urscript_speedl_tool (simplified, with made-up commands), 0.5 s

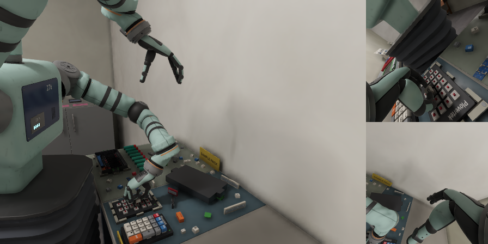R -59 72 613, 0 100 0, 99 0 12, 81, tips 13 -10 103, 18 89 104, 3 90 105. L -139 469 610, 0 100 1, 87 0 49, 5, tips 15 -26 90, 15 -51 92, 5 -37 55. Base. Camera 1297, 1 30 95, 100 -2 0

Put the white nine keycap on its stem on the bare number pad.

right: speedl(in_tool([0.000, 0.000, 0.000, 0.00, 0.00, 0.00]), a=5)
right: rq_move(0)
right: set_thumb([0.000, 0.000, 0.000])
right: set_index([0.000, 0.000, 0.000])
right: set_middle([0.000, 0.000, 0.000])
left: speedl(in_tool([0.000, -0.002, 0.019, 0.00, 0.00, 0.00]), a=5)
left: rq_move(255)
left: set_thumb([0.000, 0.000, 0.000])
left: set_index([0.000, 0.000, 0.000])
left: set_middle([0.000, 0.000, 0.000])
set_base([0.000, 0.000, 0.000])
